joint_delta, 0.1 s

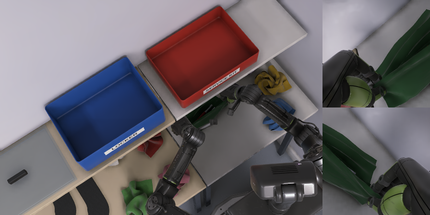R joints 24 23 -19 102 24 -80 10, 528 -194 62, 0 0 -100, 97 24 0, 0, tips 15 36 124, 21 49 125, 4 46 125, -13 47 121, -28 48 110. L joints 48 19 -65 97 18 -83 61, 518 30 57, 0 0 -100, -100 3 0, 0, tips 19 -40 124, 23 -54 127, 4 -48 125, -13 -47 121, -28 -49 109. Torso joints 429. Base. Camera -57 321 1932, 36 -13 -92, -55 -83 -10

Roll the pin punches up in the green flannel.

R502500500493499503497500t504529487i498481491m501492495r500500500l500500500 L499501500497499501498501t500470485i496522490m501507496r500499500l500500500 B500500500
